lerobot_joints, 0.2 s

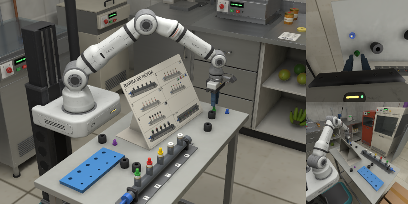R joints -35 47 77 0 55 35, 589 369 45, -1 0 -100, 0 -100 0, 23. Torso joints 495. Camera 1303 -1326 987, -47 75 -46, 85 53 -1
{"j1.pos": -34.8, "j2.pos": 47.4, "j3.pos": 77.4, "j4.pos": 0.2, "j5.pos": 55.5, "j6.pos": 34.6, "grip.pos": 21, "t1.pos": 494.9}

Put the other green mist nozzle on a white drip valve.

{"j1.pos": -34.8, "j2.pos": 48.2, "j3.pos": 77.5, "j4.pos": 0.3, "j5.pos": 54.6, "j6.pos": 34.6, "grip.pos": 21, "t1.pos": 494.9}
